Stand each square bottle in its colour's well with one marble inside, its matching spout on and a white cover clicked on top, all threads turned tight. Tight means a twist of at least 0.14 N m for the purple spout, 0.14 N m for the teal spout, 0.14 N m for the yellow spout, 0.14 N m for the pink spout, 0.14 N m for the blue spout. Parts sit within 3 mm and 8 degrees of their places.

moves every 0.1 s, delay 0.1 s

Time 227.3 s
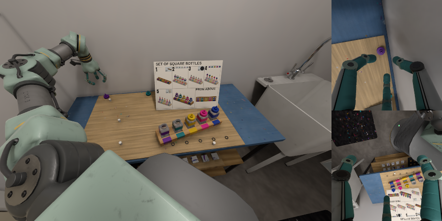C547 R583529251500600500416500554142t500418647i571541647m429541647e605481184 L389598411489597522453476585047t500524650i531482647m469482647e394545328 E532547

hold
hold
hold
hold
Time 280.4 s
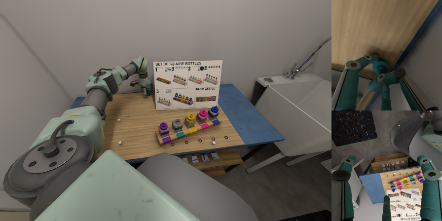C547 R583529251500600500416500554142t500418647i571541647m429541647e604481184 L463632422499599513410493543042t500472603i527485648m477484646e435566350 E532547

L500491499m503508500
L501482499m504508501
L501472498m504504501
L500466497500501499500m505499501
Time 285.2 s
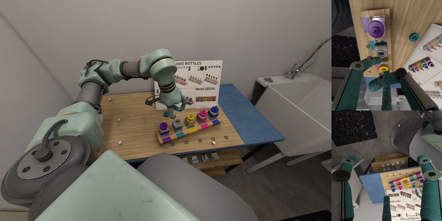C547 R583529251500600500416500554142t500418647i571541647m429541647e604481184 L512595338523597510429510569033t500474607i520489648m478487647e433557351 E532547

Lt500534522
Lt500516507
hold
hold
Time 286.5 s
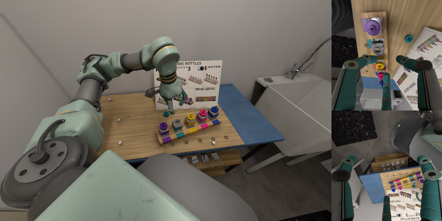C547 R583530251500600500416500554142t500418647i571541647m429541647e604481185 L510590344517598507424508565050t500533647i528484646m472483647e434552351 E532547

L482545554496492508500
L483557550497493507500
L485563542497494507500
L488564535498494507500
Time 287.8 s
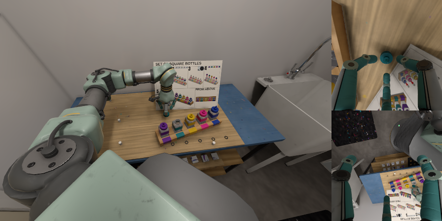C547 R583529251500600500416500554142t500418647i571541647m429541647e604481184 L502623368500600500414500551051t500534647i529484646m471483647e434565350 E532547

L500513498
L500520498
L500523499
L500520499501500500500
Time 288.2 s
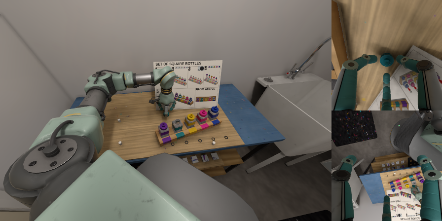C547 R583529251500600500416500554142t500418647i571541647m429541647e604481184 L502628368500600500414500551051t500534647i529484646m471483647e434567350 E532547

L500516499
hold
hold
hold
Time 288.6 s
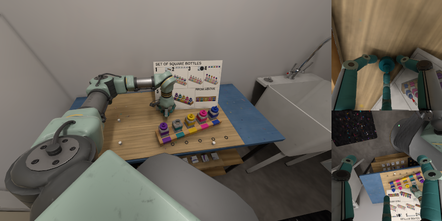C547 R583529251500600500416500554142t500418647i571541647m429541647e604481184 L502633368500600500414500551051t500534647i529484646m471483647e434570349 E532547

hold
Lt500495500i497502500m503502500
Li491505500m509505500
Lt500495500m506504500
Lt500495500i496502500m504503500
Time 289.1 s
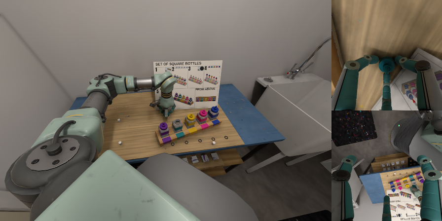C547 R583529251500600500416500554142t500418647i571541647m429541647e604481184 L502633368500600500414500551041t500529647i524486646m476486647e434570349 E532547

Lt500495500i497501500m503502500
Lt500497499i496502499m504503499
Lt500493497i490506496m511506496
Lt500489495i484510492m516510492
Lt500488495m516509492
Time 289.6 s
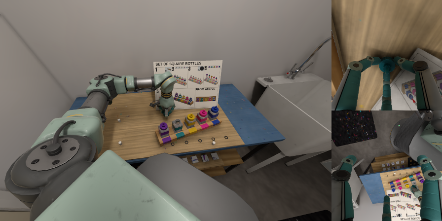C547 R583529251500600500416500554142t500418647i571541647m429541647e604481184 L502633368500600500414500551033t500526646i520488646m479488647e434570349 E532547

hold
L500497499i485508493
L500489499
L500479498
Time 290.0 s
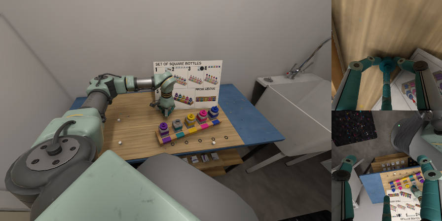C547 R583529251500600500416500554142t500418647i571541647m429541647e604481184 L502633368500600500414500551032t500525646i520489646m480488646e434570349 E532547

L501467495502501498500
L503457489504502497500
L508447476505502496500
L513440463506502496500
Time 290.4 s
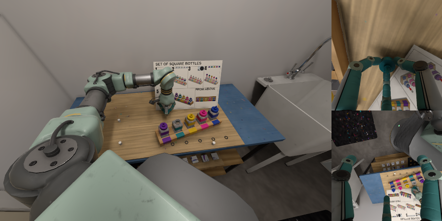C547 R583529251500600500416500554142t500418647i571541647m429541647e604481184 L502623367502600503415500552032t500525646i520489646m479488646e433565350 E532547

L518439449505502496500
L522443440505502496500
L524454433505502496500
L524469432505502496500
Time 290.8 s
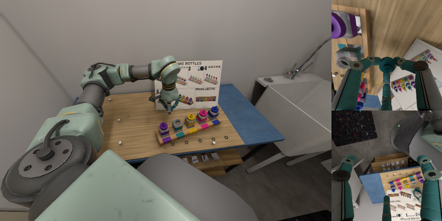C547 R583529251500600500416500554142t500418647i571541647m429541647e604481184 L508605352506599509416501554032t500525646i520489646m479488646e437557352 E532547

L520491442506502496500
L514509458506502495500e524507503
L507514476
L503510488
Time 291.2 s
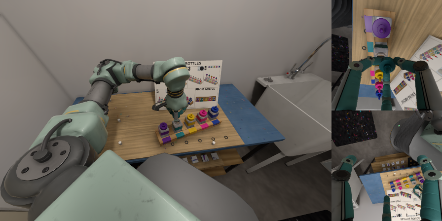C547 R583530251500600500416500554142t500418647i571541647m429541647e604481185 L515602336511598515417501556032t500525646i520489646m480488646e445558353 E532547

L500503495501501499500
hold
hold
hold
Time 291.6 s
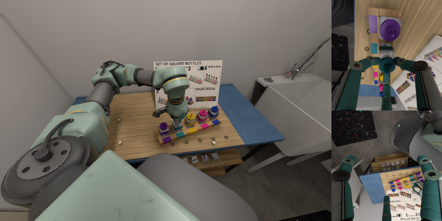C547 R583529251500600500416500554142t500418647i571541647m429541647e604481184 L515604334513598517417501556032t500525646i520489646m480488646e446558353 E532547

hold
L499502499i485507493m515510493
L500504499
L500506499499500499500
L500506500
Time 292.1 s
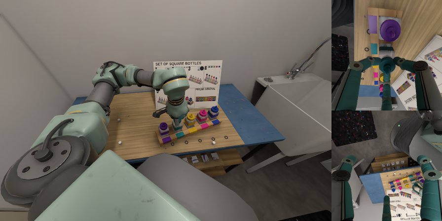C547 R583529251500600500416500554142t500418647i571541647m429541647e604481184 L515605334513598516418501557032t500525646i520489646m479488646e445559353 E532547

L501504501
L501502502500500500500
L502500502498500502500
L502500502496500504500
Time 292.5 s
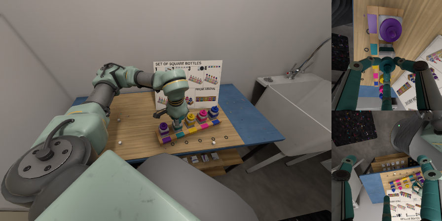C547 R583529251500600500416500554142t500418647i571541647m429541647e604481184 L516606334513598516417502556032t500525646i520489646m479488646e445560353 E532547

L503500502492500507500
L502501502489500508500
L502502502488500509500
L501503501490500508500
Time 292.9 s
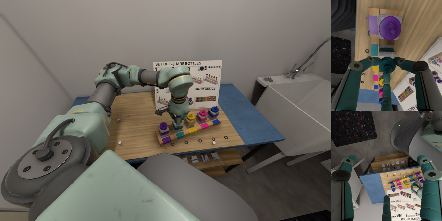C547 R583529251500600500416500554142t500418647i571541647m429541647e604481184 L516607335505600506417501556032t500525646i520489646m479488646e448560353 E532547

L500504500
L499503499497500503500
hold
hold
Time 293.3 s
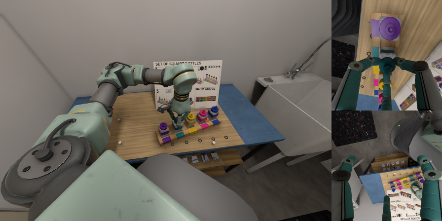C547 R583529251500600500416500554142t500418647i571541647m429541647e604481184 L516608335500600500417500556032t500525646i520489646m479488646e449560354 E532547

Lm516509492
hold
L499499499
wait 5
L500499499500504500500t500486495i482510491m520511490
L500500499500520500500t500483493i479512488m523513487
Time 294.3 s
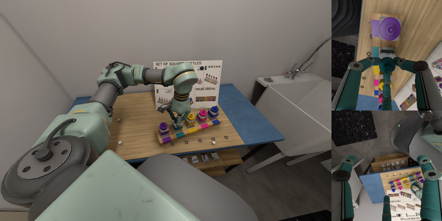C547 R583529251500600500416500554142t500418647i571541647m429541647e604481184 L516608335500600500417500556032t500525646i520489646m479488646e450560353 E532547

L500500499500538500500i478512488
L500499500500553499500
L499499500500559499500
L500499500500561499500
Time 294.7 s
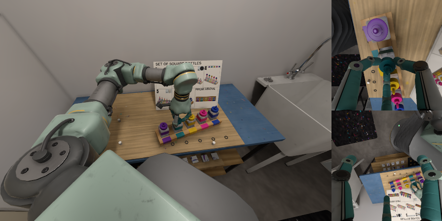C547 R583529251500600500416500554142t500418647i571541647m429541647e604481184 L516608335500600500451500587031t500525646i519489646m479488646e449556354 E532547

L499500499500562500500
L500500499500562500500
L500499499500562500500
L500499499500562500500
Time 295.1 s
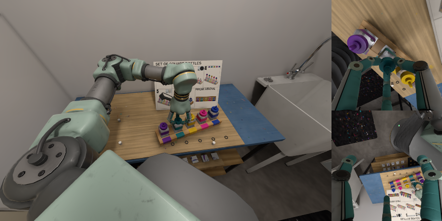C547 R583529251500600500416500554142t500418647i571541647m429541647e604481184 L516608335500600500507500600031t500525646i519489645m479488646e449552354 E532547

L499499499500562500500
L499500499500562500500
L499500499500562500500
L500500499500562500500t500484493i479512489m523512488
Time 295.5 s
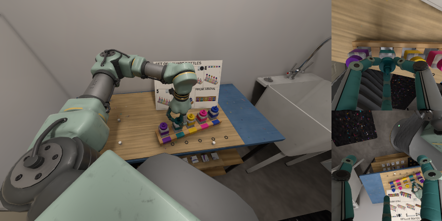C547 R583529251500600500416500554142t500418647i571541647m429541647e604481184 L516608335500600500573500569031t500525646i519489645m479488646e449547354 E532547

L500499499500562500500
L500499499500562500500
L499500499499562500500
L500500499499562500500
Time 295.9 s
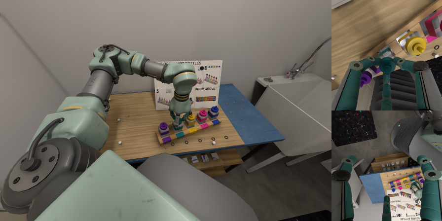C547 R583529251500600500416500554142t500418647i571541647m429541647e604481184 L516608335500600500600500510031t500525646i520489646m480488646e449542353 E532547

L499499499500562500500
L500499499500563499500
L500499499500563499500
L499500499500562500500
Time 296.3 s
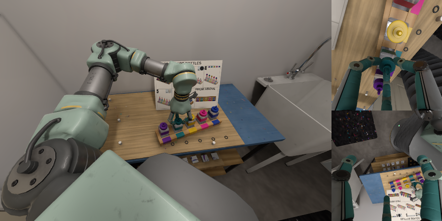C547 R583529251500600500416500554142t500418647i571541647m429541647e604481184 L516608335500600500584500446031t500525646i520489646m480488646e449539353 E532547

L499500499500562500500
L499499499500562500500
L500499499500562500500
L500499499500562500500
